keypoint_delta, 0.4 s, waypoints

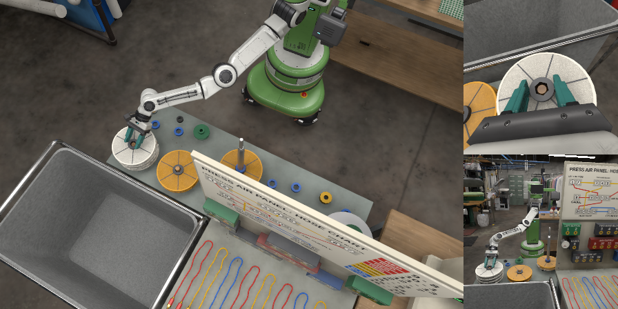R -468 1424 626, -44 62 -66, -83 0 55, 49. Base. Camera 1548, -1 93 37, 100 1 0

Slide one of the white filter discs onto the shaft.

R499495501493499504510499491 B500500500
